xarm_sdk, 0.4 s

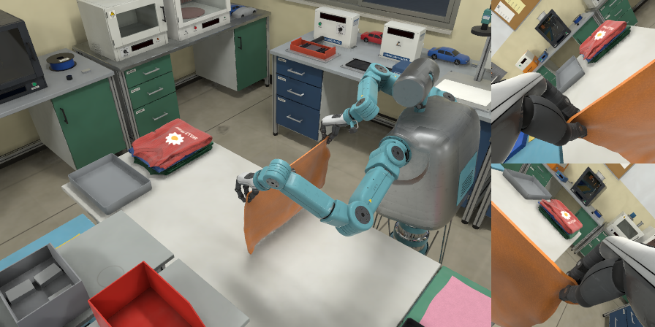R 356 197 293, 17 2 -98, 98 10 17, 0, tips 14 38 125, 22 50 125, 4 49 126. L 371 655 294, 17 0 -99, -98 -4 -17, 0, tips 14 -37 125, 22 -48 125, 4 -47 125. Base. Camera -338 1391 1204, 55 -58 -60, -74 -67 -4
right.set_servo_cartesian([355.6, 197.5, 292.8, 169.9, -0.3, 96.1])
right.set_gripper_position(0)
right.move_thumb(14.5, 37.6, 125.3)
right.move_index(21.9, 49.6, 125.5)
right.move_middle(3.5, 48.8, 125.9)
left.set_servo_cartesian([370.8, 655.3, 293.6, -170.1, -0.2, -87.7])
left.set_gripper_position(0)
left.move_thumb(14.5, -37.1, 124.8)
left.move_index(21.8, -48.1, 125.0)
left.move_middle(3.5, -47.2, 125.1)
base.move(0.0, 0.0, 0.0)

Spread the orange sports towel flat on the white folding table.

right.set_servo_cartesian([320.9, 198.1, 311.2, 171.6, -0.2, 96.1])
right.set_gripper_position(2)
right.move_thumb(19.1, 72.3, 108.6)
right.move_index(18.5, 27.7, 113.8)
right.move_middle(5.0, 37.6, 119.5)
left.set_servo_cartesian([335.8, 656.7, 312.6, -171.5, -0.2, -87.9])
left.move_thumb(18.8, -69.6, 109.2)
left.move_index(18.2, -27.6, 114.7)
left.move_middle(5.1, -37.3, 119.4)
base.move(-0.1, -0.1, 0.0)
